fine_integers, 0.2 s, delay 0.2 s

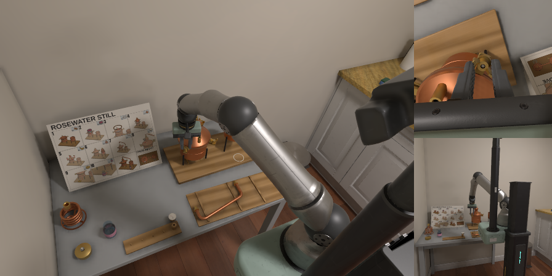R 599 186 198, 0 0 -100, 25 97 0, 22. Base. Camera -132 495 1038, 62 -35 -70, -41 -91 9
59921,18589,19764,-3957,-31166,37,2160,0,0,0

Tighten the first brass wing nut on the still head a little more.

59920,18586,19764,-4094,-31146,31,4841,-20,0,-1
